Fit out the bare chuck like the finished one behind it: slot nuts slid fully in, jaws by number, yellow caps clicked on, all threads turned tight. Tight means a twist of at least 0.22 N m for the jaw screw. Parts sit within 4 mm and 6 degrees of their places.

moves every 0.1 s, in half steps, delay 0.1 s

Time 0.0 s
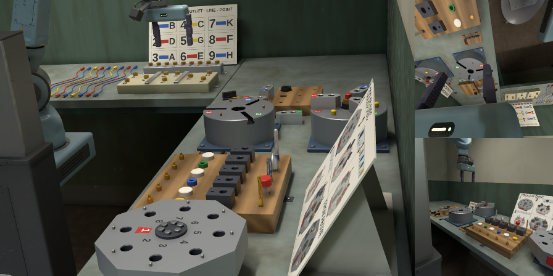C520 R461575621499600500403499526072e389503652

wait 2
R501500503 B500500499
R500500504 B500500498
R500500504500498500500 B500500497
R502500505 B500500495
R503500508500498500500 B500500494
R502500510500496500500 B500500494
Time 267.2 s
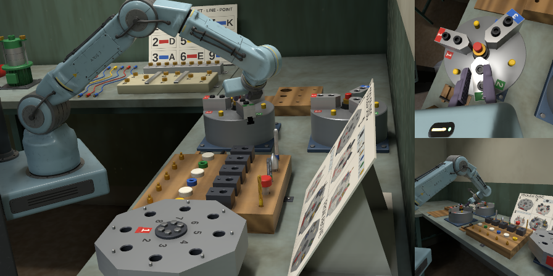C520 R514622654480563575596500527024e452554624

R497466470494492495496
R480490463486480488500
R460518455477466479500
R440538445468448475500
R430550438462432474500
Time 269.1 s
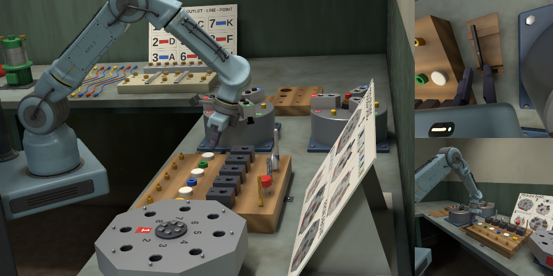C520 R489647626464593497525512596020e446545630

R483506503
R470508505e487488494
R465510507
R469522504501500498500
R479530503
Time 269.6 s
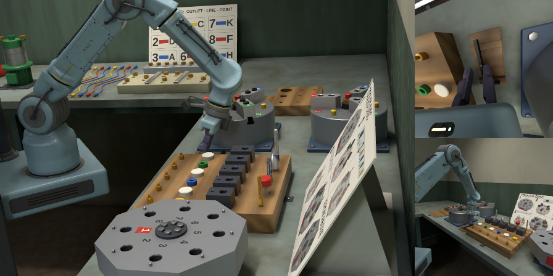C520 R481650627465594497525512596020e443543629

R487530500
R491522500500500500491
R495512497
hold
hold
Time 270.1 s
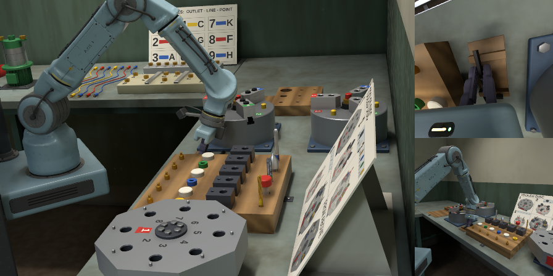C520 R479655627465594498525512596011e445544629

R500498500500500500489
hold
R500500500
hold
hold
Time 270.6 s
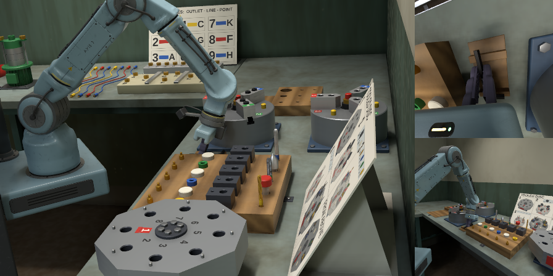C520 R479655626465594498525512596008e445544629

hold
R500486500
R499468502496502500500
R503442508483510498500
R506424519468522497500
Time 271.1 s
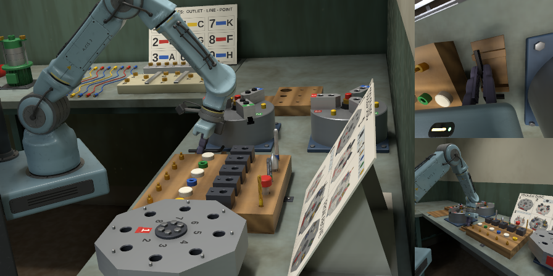C520 R479648627465594493528517594008e441541632

R509416527449536490500
R510416534432546484500
R513424542425548476500
R516432548427546468500e479496595
R518440558427544459500e485506593
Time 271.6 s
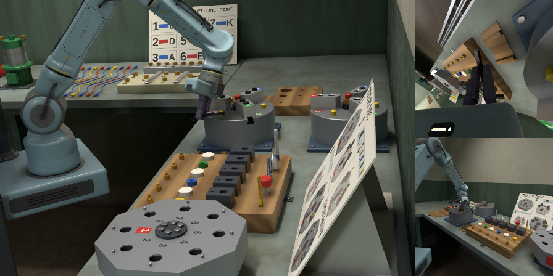C520 R482629636470585456562552558008e434534653

R521448566428542453500
R522454576427538445500
R523460579429532440500
R521462578437524439500
R521464575446516442500
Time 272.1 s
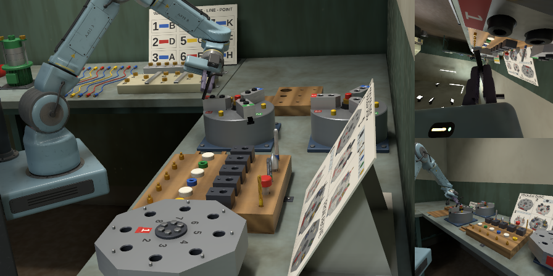C520 R488615655482553417596529498008e431540680

R516480562462508459500
R513500547479504476500
R508518524490502488500
R504524509
R501518503
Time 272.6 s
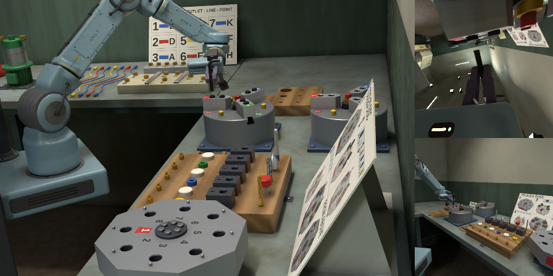C520 R491613668489534407599500488008e430550698

hold
R500502500
hold
hold
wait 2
R498502499501492498500
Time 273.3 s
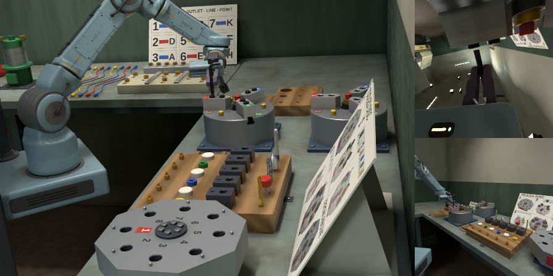C520 R492615668489535407599500488008e431552698

R498504499504486497500
R497504501504488497500
R499506502
R500506500500508500500
R500504500500516500500
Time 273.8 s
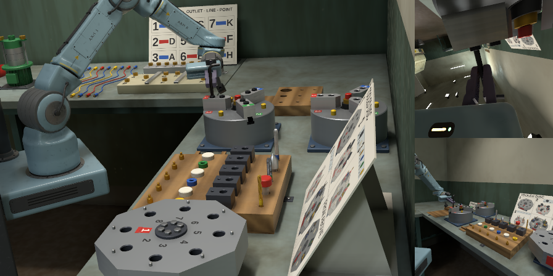C520 R491616668497536407600498496008e429549697

R500504500500518500500
R500502500500516500500
R500502500500504500500
R500504500500494500500
R500502500501492498500
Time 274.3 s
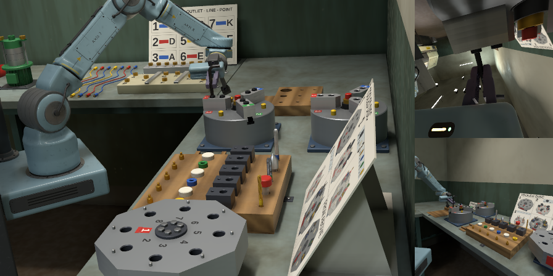C520 R491617668485536408599499484008e432553698

hold
R502500501
hold
R502500501500500500500
hold
R500504500
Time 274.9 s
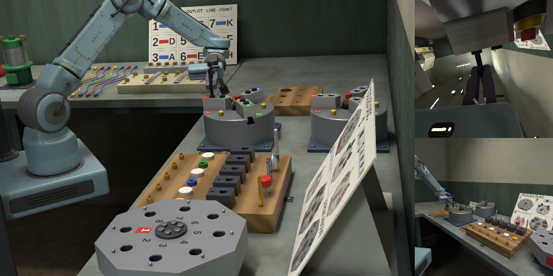C520 R491617668488536408599499487008e432552698

R500506500
hold
R500504500
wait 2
R500502500
R500500500500500500514
hold
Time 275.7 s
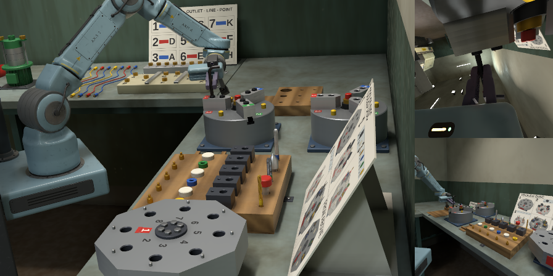C520 R491617668489536407599498487008e432552698

hold
hold
hold
hold
R504494511
R508486524502500501500
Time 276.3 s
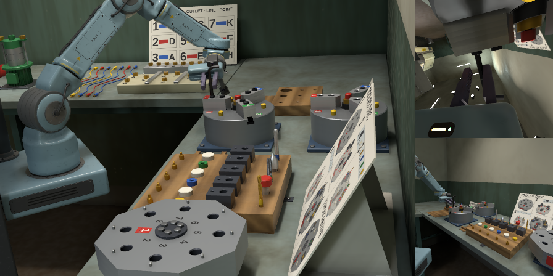C520 R491617668488536407599498487022e432552698

R509478531507496508500
R508472529514492516500
R507470521530484530500
R504472513545472545503
R503470508555460550500e487436422
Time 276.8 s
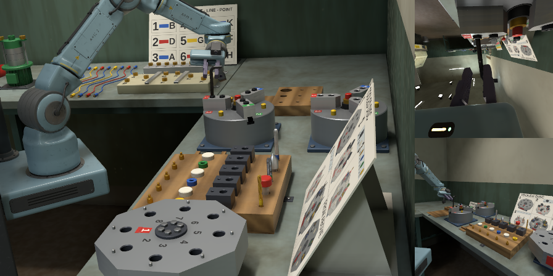C520 R493611675489549414598517498022e430549696

R501470507561450553500
R500470504561442548500
R499470506561436544500
R500468504560432537500
R499468502560428528500
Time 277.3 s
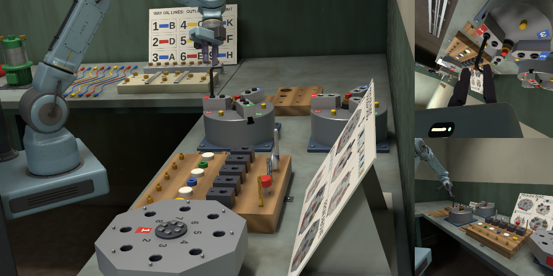C520 R494602677495589455561539569025e424531670

R496470496557426520500
R493474492552430513500
R495488488542440505500
R493502483530456499500
R493516483518474500500
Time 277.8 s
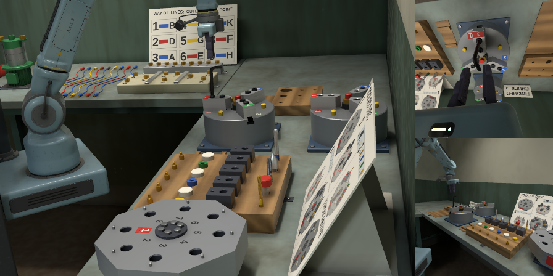C520 R492597675500600494510506599025e418524655

R496522487509488500500
R498516495
hold
hold
hold
hold
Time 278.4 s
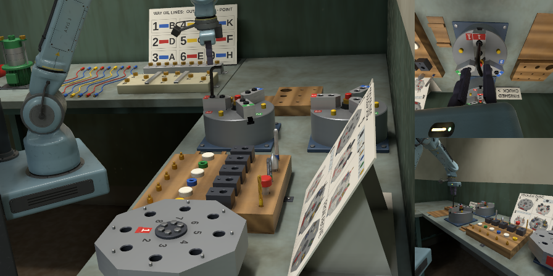C520 R491600673500600500501500600025e416523652

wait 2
R504510497501500503500
R504520496500498504500
R504536496500498504500
R502548496500500504500
R502548496
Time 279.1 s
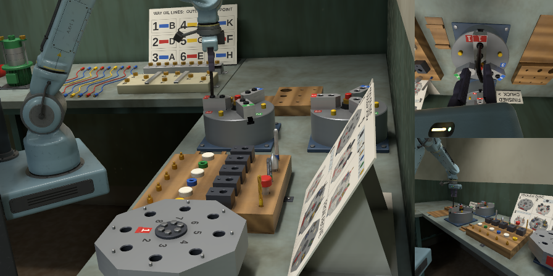C520 R492606672497600500500500600025e419525652

R499542497
R500526496
R501516494
R500506496
hold
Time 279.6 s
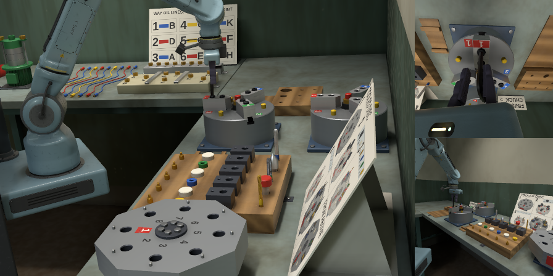C520 R492614671497600500501500600025e423527652

R500500500
R500500500500498500487
hold
R500500500500500500500
hold
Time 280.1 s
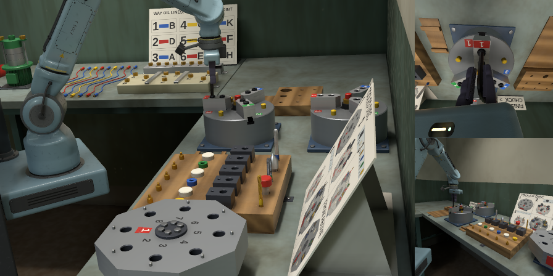C520 R492614671497600500500500600012e423527652

hold
R500500500500500500488
hold
hold
hold
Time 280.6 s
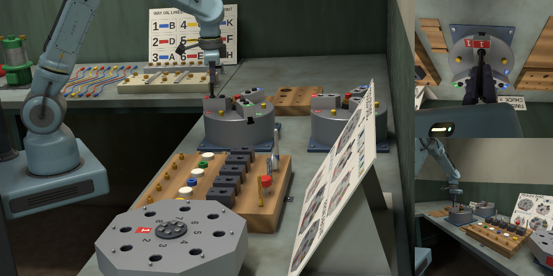C520 R492614671497600500500500600008e423527652

hold
hold
R497492501499500497500
R497482501499498493500
R497474501501480494500
R497474501501460498500
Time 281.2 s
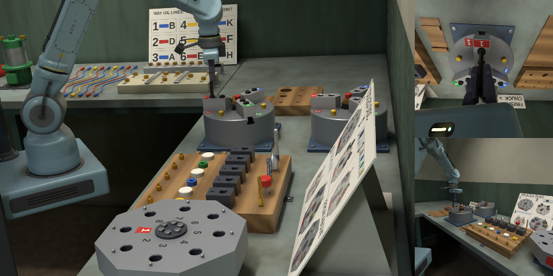C520 R492612671499600500500500600007e421526652

R497476501500436500500
R496478503498416499500
R495486502498406499500
R495496502500404500500
R494500499499404502500
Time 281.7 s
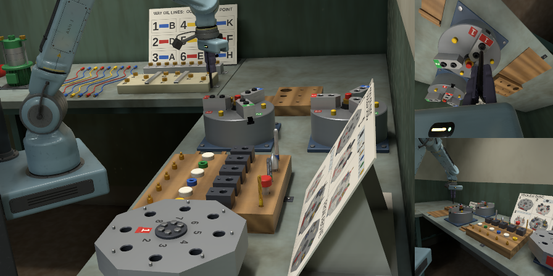C520 R491607671500600500440500580007e418524649

R495500497500402500500
R496500498500404500500e504502475
R497500496500402500500
R497500496500404500500
R496500496500410500500
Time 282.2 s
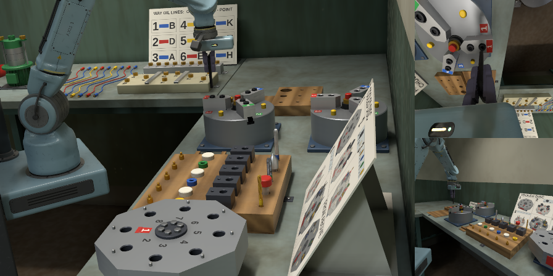C520 R490607671500600500400500500007e419525643

R497500496500428500500
R499500497500450500500
R500500500500472500500
hold
R500500500
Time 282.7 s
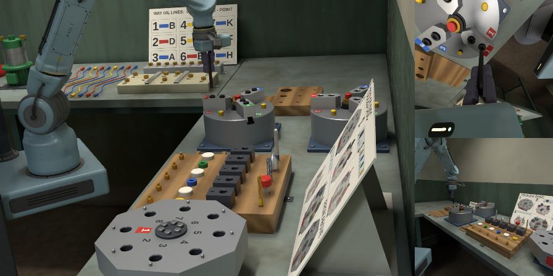C520 R489607670500600500417500444007e419525640

hold
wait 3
R499510502500498500500
R499522502
R499524502
R500520500
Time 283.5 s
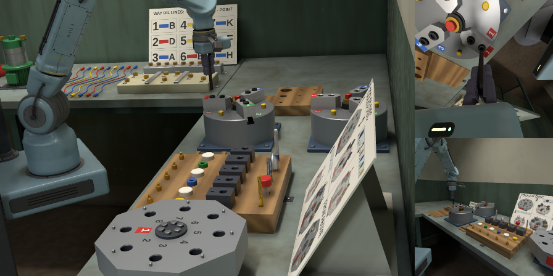C520 R489609670500600500418500443007e420525640

R500516500
R500512500
R500506500500508500500
R500504500500516500500
R500504500500520500500
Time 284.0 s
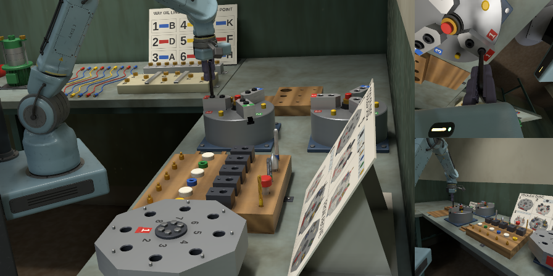C520 R489613670500600500415500447007e422526640

R500502500500520500500
R500500500500506500500
R500502500500490500500
R500502500500490500500
hold
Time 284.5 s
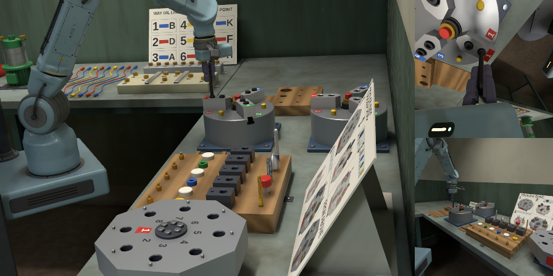C520 R489614670500600500412500452007e422526640

hold
R502500501500520500500
R502500501500546500500
R503500504500572500500
R503500504500592500500
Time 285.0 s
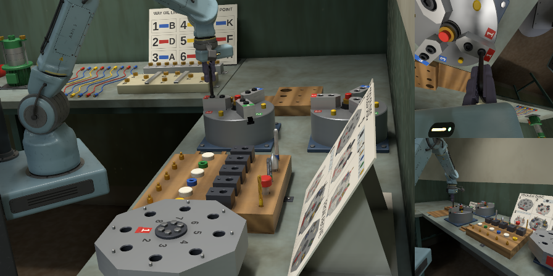C520 R489614671499600500406500466007e422526641

R505500503500600500500
R505500503500602500500
R506500501498604499500
R504500500499608497500
R505500498501606498500
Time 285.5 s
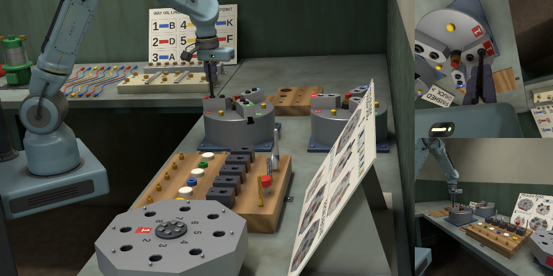C520 R490614671500600500418500557007e421526647

R506500496500608500500
R506500496500610500500
R504500497500610500500
R503500495500610500500
R503500495500608500500
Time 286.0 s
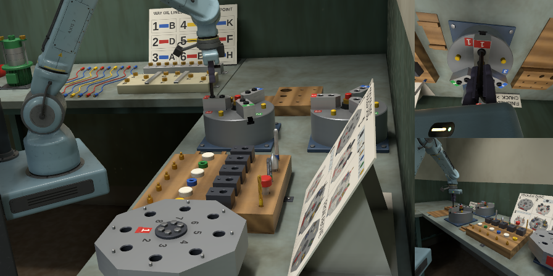C520 R492614671501600500506500600007e420526653

R501500494500608500500
R501500494502610501500
R498500495500610500500
R498500495500610500500e494500513
R496500496501608498500
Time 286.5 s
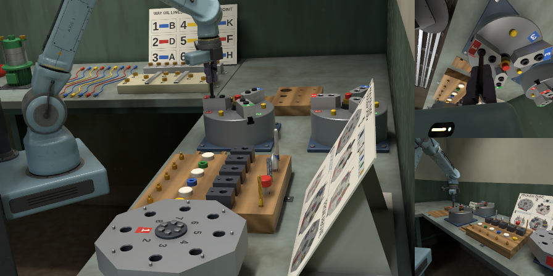C520 R492614669500600499593500536007e419526660

R496500496503608499500
R495500497500610500500
R494500499500610500500
R496500500501610498500
R495500502503608499500
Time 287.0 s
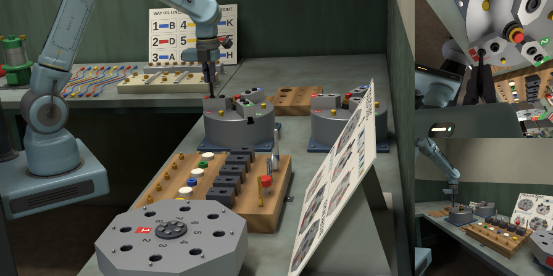C520 R490614668500600499584500447007e417526664

R495500502502608501500
R496500503500604500500
R498500504500584500500
R498500504501560498500
R499492502501528498500
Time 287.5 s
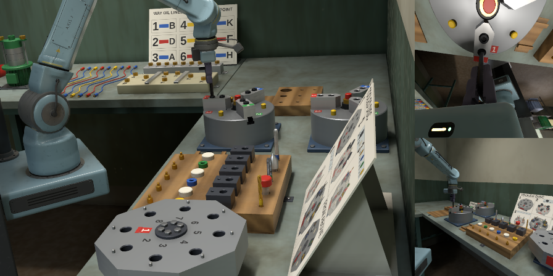C520 R489614669499600499506500400007e416527671

R500484500501500498500
R501484498500474500500
R501488498500454500500
R504496497500426500500
R504498496498404499500
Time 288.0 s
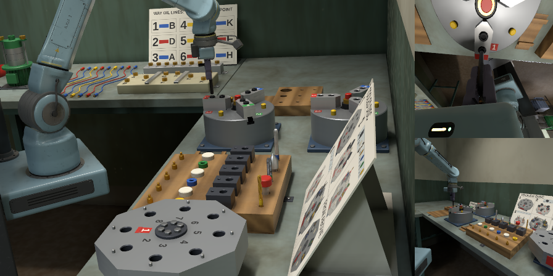C520 R489611669500600500512500401007e415526670

R505500498497394501500
R504500500499390502500
R506500501500392500500
R506498501500394500500
R505500503500394500500
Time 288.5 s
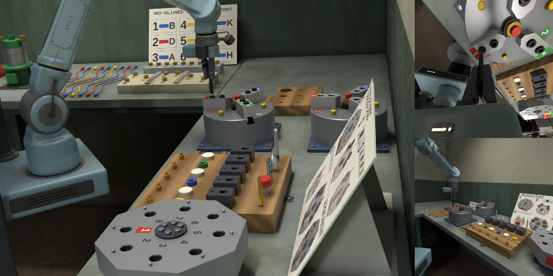C520 R491611668500600499589500454007e416525664

R504500502500396500500
R503500504498394499500
R502500505498394499500
R502500505499394502500
R502498505499394502500
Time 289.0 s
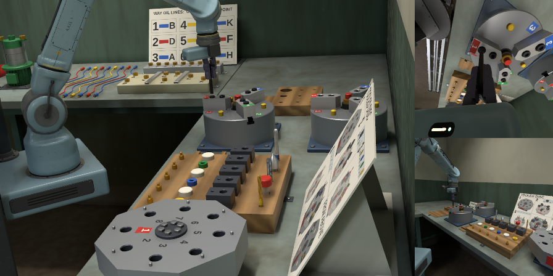C520 R492611669501600499580500560007e418525657

R500500504500396500500
R497500505500394500500e504498475
R497500505498394499500
R496500503498394499500
R494500504500396500500
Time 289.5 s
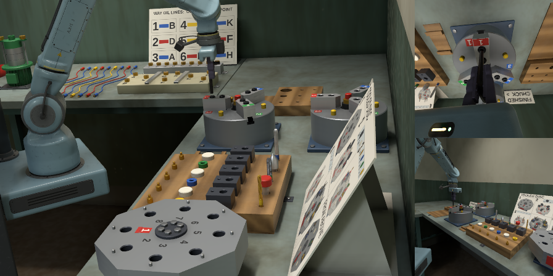C520 R492611671500600500502500600007e419525653

R495500502500394500500
R495500502500394500500
R495498502500394500500
R496498500500394500500
R495500497500394500500
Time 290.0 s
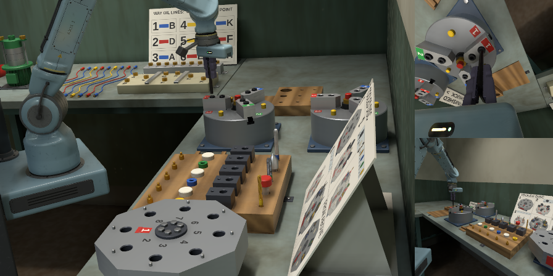C520 R490611671500600500412500547007e420525647

R496502496500394500500
R497500496500400500500
R497500496500420500500
R497500496500442500500
R498504499500466500500
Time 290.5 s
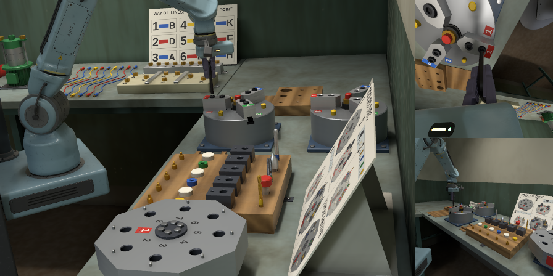C520 R489611671499600500406500467007e420525643

R500510500500484500500
R502510501
R500508500
R500508500500502500500
R500508500500504500500
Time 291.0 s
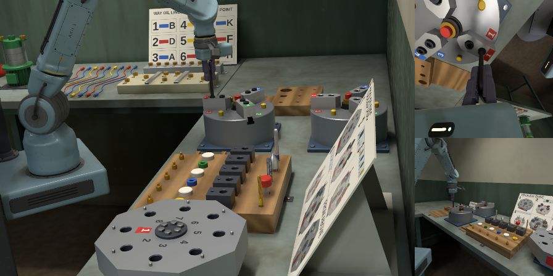C520 R489613670499600500412500452007e422526642

R500504500500504500500
hold
hold
R500500500500504500500
R501500503500522500500
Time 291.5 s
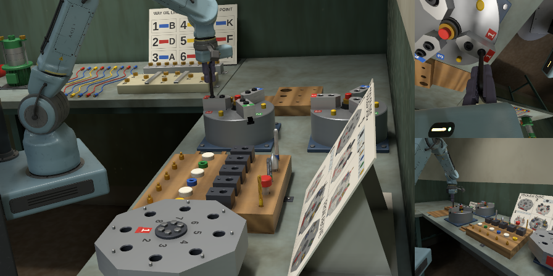C520 R489614670499600500411500454007e422526642

R501500503500544500500
R504500502500570500500
R504500502500592500500
R505500503498604499500
R505500503498608499500
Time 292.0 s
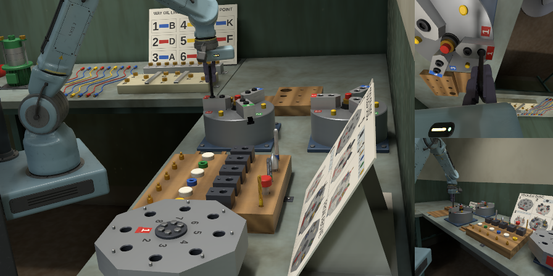C520 R490614671500600501401499514007e421526647

R506500501500608500500
R504500500500608500500e500500513
R505500498500608500500
R506500496500608500500
R504500497500608500500
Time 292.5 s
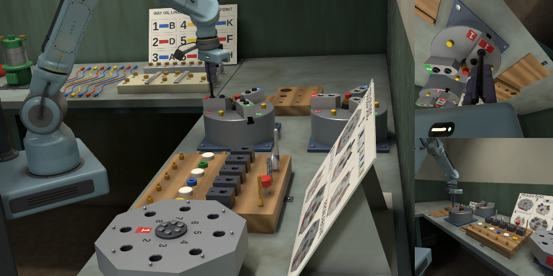C520 R491614671500600500461500592007e421526651

R504500497500608500500
R503500495500610500500
R503500495500608500500
R501500494500612500500
R500500496500608500500
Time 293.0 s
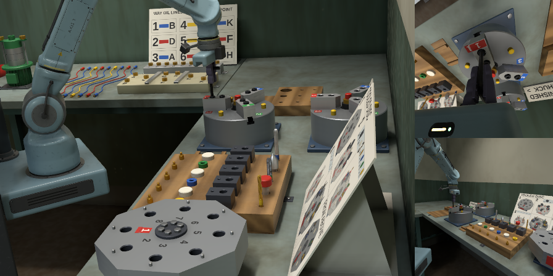C520 R492614670501600499551500586007e420526656

R498500495502606501500
R498500495503610499500
R496500496501610498500
R495500497500610500500
R495500497502608501500
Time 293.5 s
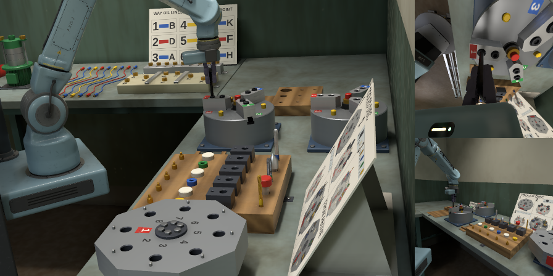C520 R491614669500600499600500500007e418526662

R496500500502610501500
R495500502500608500500
R495500502501608498500
R495500502501606498500
R496500503503600499500
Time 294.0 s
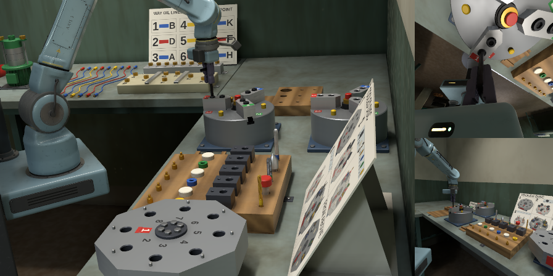C520 R490614668500600499551499414007e416527669

R498500504503580499500
R498500504500556500500
R499492502500528500500
R500484500501498498500
R501484498501472498500
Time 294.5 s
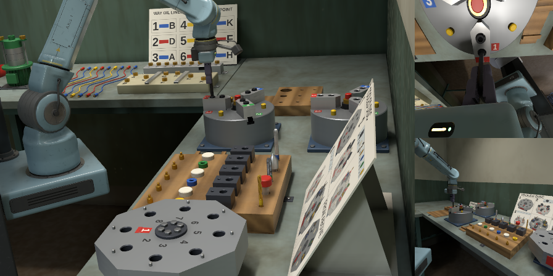C520 R489614669499600500489499401007e415528675

R503490499500450500500
R504494497499424502500
R504498497497402501500
R505500498498394499500
R505500498500392500500
